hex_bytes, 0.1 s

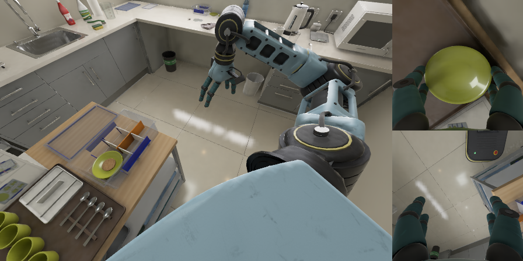R 85 347 401, 0 100 0, -83 0 -55, 112, tips 19 -66 131, 19 66 131, -19 66 131, -19 -66 131. L -754 554 -234, 0 100 0, -95 0 -31, 112, tips 19 65 130, 19 -64 131, -19 -64 131, -19 67 130. Base. Camera 578, 0 83 56, 100 0 0

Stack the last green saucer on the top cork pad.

8008008008008008000008008008008008008008008008008008008008008008008008008002298007CE81980084682480085581A8007A7818800800800
